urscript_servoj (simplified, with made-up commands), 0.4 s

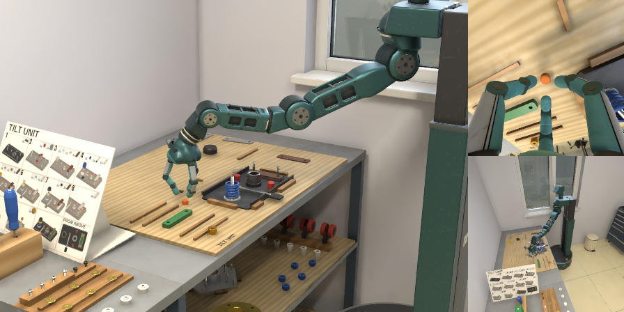R joints -46 61 40 -9 -61 -166, 545 450 838, 0 -1 -100, -84 -55 0, 33, tips 0 -25 153, 21 12 152, -22 13 153. Torso joints 559. Base. Camera -613 2077 1629, 49 -81 -33, -85 -52 0
servoj([-0.7945, 1.0569, 0.6941, -0.1641, -1.0726, -2.8982])
rq_move(197)
set_thumb([0.000, -0.025, 0.153])
set_index([0.021, 0.012, 0.152])
set_middle([-0.022, 0.013, 0.153])
set_torso([0.559])
set_base([0.000, 0.000, 0.0000])

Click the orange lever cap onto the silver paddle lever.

servoj([-0.7962, 1.0534, 0.5910, -0.1768, -0.9653, -2.8743])
rq_move(196)
set_thumb([0.000, -0.026, 0.153])
set_index([0.022, 0.012, 0.152])
set_base([0.000, 0.000, -0.0003])
